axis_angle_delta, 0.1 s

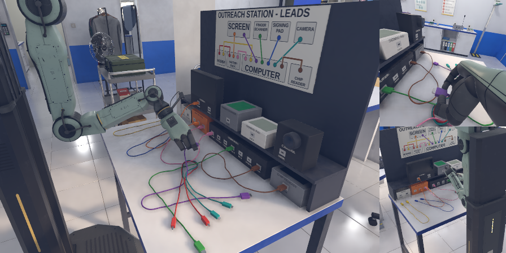R 508 -169 89, 45 -7 -89, -9 -100 3, 6, tips 23 38 129, 24 73 131, 8 54 76, -14 52 68. Camera 172 -937 566, 35 84 -42, 92 -39 -1

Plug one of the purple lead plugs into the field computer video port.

position: 2.8 3.3 -0.8; rotation: 0.13 0.04 0.99 2.9; gripper: 0.0; thumb: 0.2 2.3 -1.2; index: 0.5 -2.3 -1.4; middle: 0.0 -0.1 0.0; ring: 0.0 0.0 0.0
